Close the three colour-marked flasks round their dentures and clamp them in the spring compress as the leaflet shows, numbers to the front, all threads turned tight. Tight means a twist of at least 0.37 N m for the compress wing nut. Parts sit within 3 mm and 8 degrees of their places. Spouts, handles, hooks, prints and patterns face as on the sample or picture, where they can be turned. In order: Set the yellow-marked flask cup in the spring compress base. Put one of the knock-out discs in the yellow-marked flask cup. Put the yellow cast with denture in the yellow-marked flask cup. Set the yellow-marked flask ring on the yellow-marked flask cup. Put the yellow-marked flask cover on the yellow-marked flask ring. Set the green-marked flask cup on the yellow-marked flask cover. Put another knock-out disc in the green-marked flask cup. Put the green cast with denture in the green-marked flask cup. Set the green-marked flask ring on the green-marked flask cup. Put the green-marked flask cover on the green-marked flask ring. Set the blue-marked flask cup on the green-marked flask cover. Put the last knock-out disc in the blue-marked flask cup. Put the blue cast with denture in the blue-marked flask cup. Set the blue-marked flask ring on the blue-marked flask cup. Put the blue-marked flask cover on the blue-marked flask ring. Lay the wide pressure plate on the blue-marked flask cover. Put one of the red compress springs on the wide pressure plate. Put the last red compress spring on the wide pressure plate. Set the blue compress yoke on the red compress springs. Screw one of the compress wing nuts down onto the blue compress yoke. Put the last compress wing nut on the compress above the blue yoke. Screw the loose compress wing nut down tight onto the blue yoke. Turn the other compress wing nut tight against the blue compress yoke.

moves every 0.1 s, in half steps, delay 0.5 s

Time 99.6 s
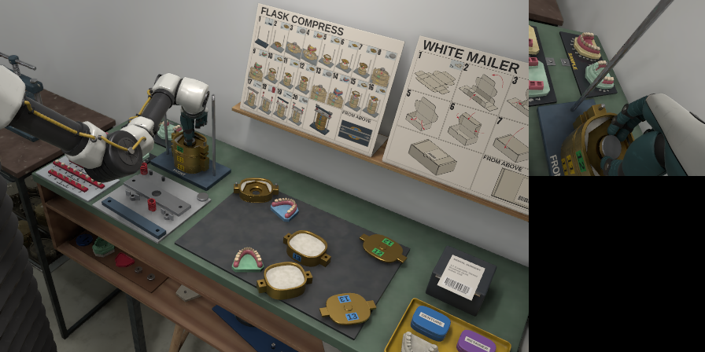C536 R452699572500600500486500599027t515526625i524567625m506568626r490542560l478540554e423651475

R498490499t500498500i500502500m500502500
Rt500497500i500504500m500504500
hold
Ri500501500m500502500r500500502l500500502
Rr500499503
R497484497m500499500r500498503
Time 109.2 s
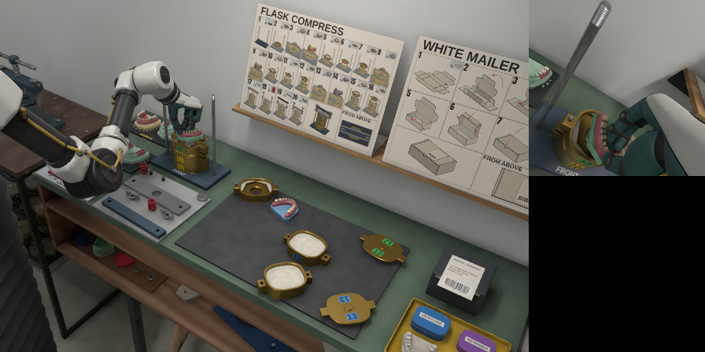C536 R449687567501600500563500578008t515531625i524555625m506554626r490543557l478542551e413659471

Ri498492497m499489494r500501499
R499498496500498500500
R498502494500496500500
R496506493500494500500
R496506495
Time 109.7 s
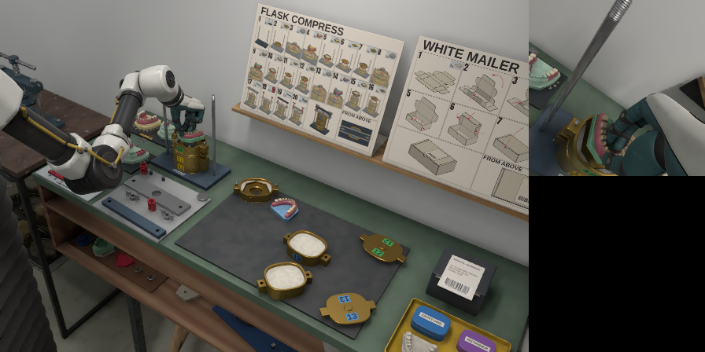C536 R450690569500600500558500581008t515531625i524555625m506554626r490543557l478542551e413658474

R497506497
R498508499
R498508499
R498508499
R499506496
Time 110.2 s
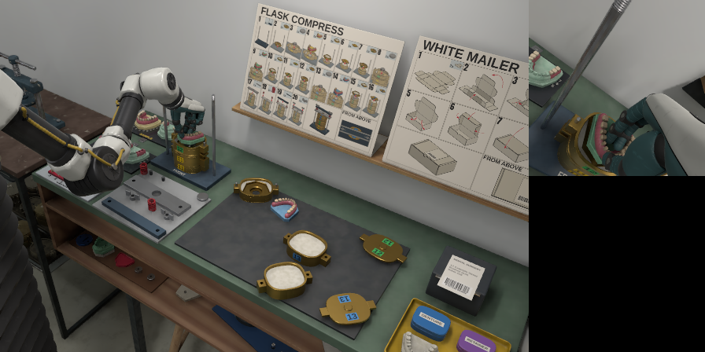C536 R450691569500600500556500583008t515531625i523555625m507554626r490544556l478542551e413658473

R497508497
R497504497
R498500499
hold
hold
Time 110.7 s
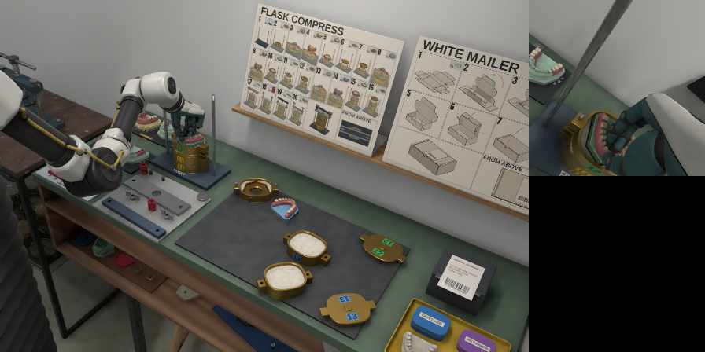C536 R450694569500600500556500583008t515531625i523555625m507554626r490544556l478542551e413659472

Rt500514496i499494498m499492496
Rt500505499i500498500m500497499
R498494499t500499500i500501500m500501500
Rt500497500i500503500m500503500
R498496499t500495500i500505500m500505500
Rt500491499i501513499m500515499r500498503l501498502
Rt500495500i500511500m500512500r500499503l500499503
Rt500500499i500507500m500507500r500498506l501498506
Rt500503500r500499503l500499504
